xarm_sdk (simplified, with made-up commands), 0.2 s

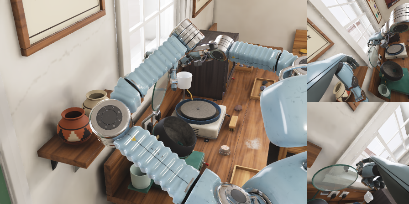R 765 -81 536, 24 6 -97, 93 25 25, 0, tips 34 119 86, 32 167 127, 6 63 69, -9 58 63, -22 58 57. L 532 92 629, 0 0 -100, -100 0 0, 108, tips 16 -23 126, 25 -155 127, 6 -155 127, -11 -156 122, -28 -156 103. Camera -360 528 1091, 80 -36 -49, -41 -91 -1
right.set_servo_cartesian([765.0, -81.2, 536.2, 165.6, 0.0, 105.2])
right.set_gripper_position(0)
right.move_thumb(34.5, 119.0, 85.6)
right.move_index(31.5, 167.2, 127.0)
right.move_middle(6.1, 62.6, 69.0)
right.move_ring(-9.3, 57.9, 62.6)
right.move_little(-21.7, 57.9, 56.5)
left.set_servo_cartesian([532.3, 92.1, 628.9, 180.0, 0.0, -89.9])
left.set_gripper_position(850)
left.move_thumb(16.1, -22.9, 126.4)
left.move_index(24.9, -155.3, 127.3)
left.move_middle(6.5, -155.1, 127.3)
left.move_ring(-11.4, -155.8, 122.5)
left.move_little(-28.0, -155.7, 103.2)

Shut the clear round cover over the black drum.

right.set_servo_cartesian([762.7, -85.3, 501.8, 165.0, 0.0, 104.9])
right.move_thumb(34.1, 119.3, 85.2)
right.move_middle(6.1, 62.7, 68.9)
right.move_ring(-9.3, 57.7, 63.0)
right.move_little(-21.2, 58.0, 56.3)
left.set_servo_cartesian([532.4, 91.9, 629.5, 180.0, 0.0, -90.0])
